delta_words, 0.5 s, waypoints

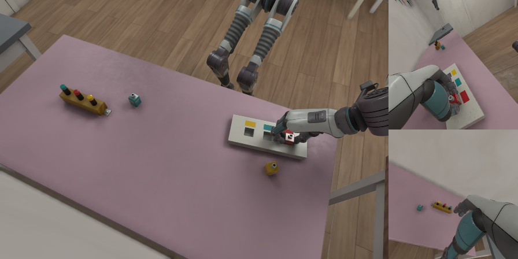R -257 358 697, 0 100 0, -60 0 -80, 119, tips 21 -14 152, 30 130 154, 6 130 155. L 286 607 298, 0 100 -1, 97 0 -24, 21, tips 21 -37 152, 34 -78 154, 10 -79 153. Camera 648, -1 88 48, 100 1 0

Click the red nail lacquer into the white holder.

R left 1 down 1 near 3 tipaway 0 L down 2 tipaway 0 close 14t504466487i498516495m498517493
